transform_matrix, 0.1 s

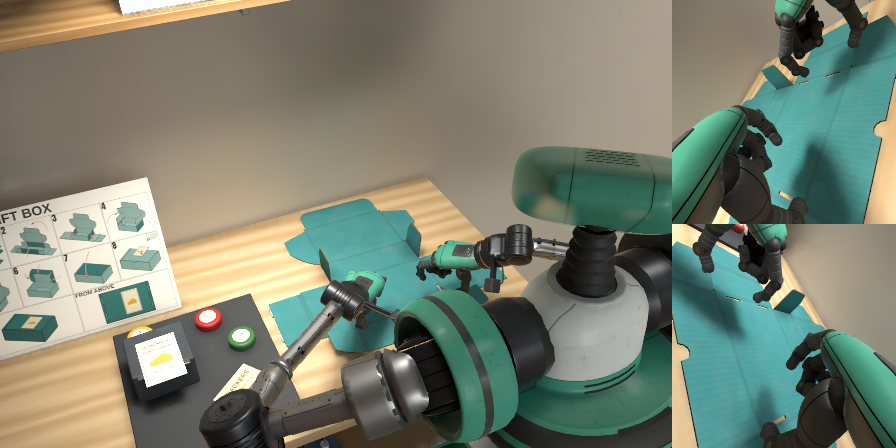R 440 -44 918, 27 9 -96, 70 67 25, 42, tips 15 8 118, 15 86 118, 6 44 75, -10 40 67, -21 39 60. L 444 119 915, 26 -11 -96, -63 73 -25, 41, tips 15 -9 117, 15 -86 119, 6 -44 74, -10 -40 66, -21 -39 59. Base. Camera -448 553 1912, 73 -30 -61, -41 -91 -4
right matrix: -0.663 0.700 0.265 0.440 0.740 0.667 0.088 -0.044 -0.115 0.255 -0.960 0.918; gripper: 0.042; thumb: 0.015 0.008 0.118; index: 0.015 0.086 0.118; middle: 0.006 0.044 0.075; ring: -0.010 0.040 0.067; little: -0.021 0.039 0.060
left matrix: -0.729 -0.635 0.258 0.444 -0.675 0.730 -0.111 0.119 -0.117 -0.255 -0.960 0.915; gripper: 0.041; thumb: 0.015 -0.009 0.117; index: 0.015 -0.086 0.119; middle: 0.006 -0.044 0.074; ring: -0.010 -0.040 0.066; little: -0.021 -0.039 0.059
base: 0.000 0.000 0.000

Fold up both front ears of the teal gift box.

right matrix: -0.743 0.622 0.245 0.434 0.660 0.741 0.120 -0.083 -0.107 0.251 -0.962 0.924; thumb: 0.015 0.009 0.117; middle: 0.006 0.043 0.075; ring: -0.011 0.040 0.066; little: -0.021 0.039 0.059
left matrix: -0.812 -0.537 0.230 0.443 -0.574 0.805 -0.148 0.165 -0.106 -0.252 -0.962 0.923; thumb: 0.015 -0.008 0.117; ring: -0.010 -0.039 0.066
